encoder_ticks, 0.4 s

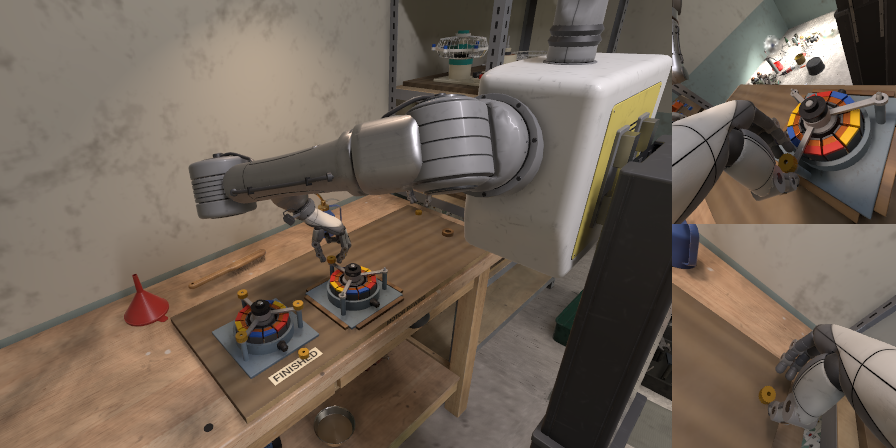R joints 32 70 -67 93 30 -30 64, 633 -464 70, 1 1 -100, 100 0 1, 38, tips 14 23 134, 26 78 135, 7 78 136, -11 43 71. L joints 67 38 -82 92 111 -58 -73, 547 54 104, 0 2 -100, 59 80 1, 28, tips 15 -29 134, 26 -72 136, 7 -73 136, -11 -43 70. Torso joints 933. Base. Camera -173 654 709, 67 -58 -47, -67 -74 -4
2415,2842,1285,3104,2386,1702,2776,38,14,23,134,26,78,135,7,78,136,-11,43,71,2807,2482,1111,3090,3310,1383,1213,28,15,-29,134,26,-72,136,7,-73,136,-11,-43,70,933,0,0,2048

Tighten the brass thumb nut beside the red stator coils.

2416,2842,1284,3104,2387,1701,2775,38,14,23,134,26,78,135,7,78,136,-11,43,71,2765,2583,1035,3280,2906,1680,1904,28,14,-28,134,26,-72,136,7,-73,136,-11,-43,71,932,0,0,2048
